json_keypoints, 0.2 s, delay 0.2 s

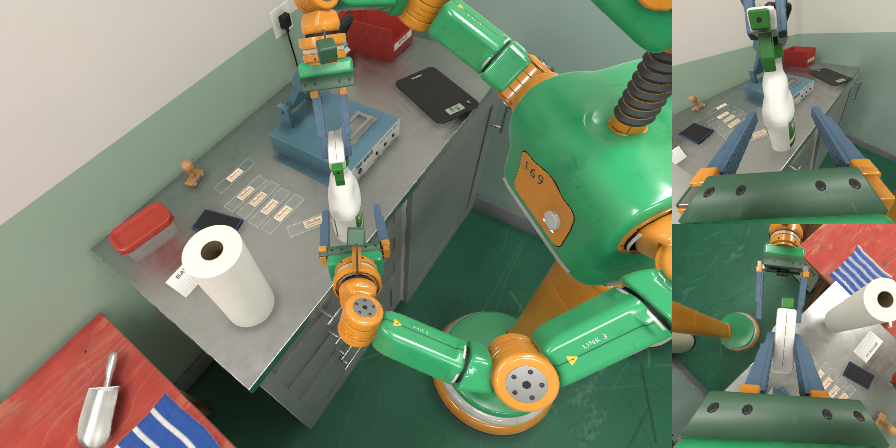R 403 -178 296, 9 48 -87, 98 -18 1, 26. L 403 -114 196, -17 -95 -26, -98 18 0, 80. Camera 459 300 746, -4 -59 -81, -97 23 -12
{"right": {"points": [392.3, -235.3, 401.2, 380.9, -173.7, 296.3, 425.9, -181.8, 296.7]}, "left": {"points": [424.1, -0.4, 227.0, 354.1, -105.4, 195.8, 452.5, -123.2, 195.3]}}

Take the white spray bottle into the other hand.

{"right": {"points": [390.9, -235.1, 403.9, 392.2, -175.6, 299.2, 412.1, -179.2, 299.3]}, "left": {"points": [425.0, -14.3, 219.0, 354.9, -119.4, 188.3, 453.3, -137.3, 187.8]}}
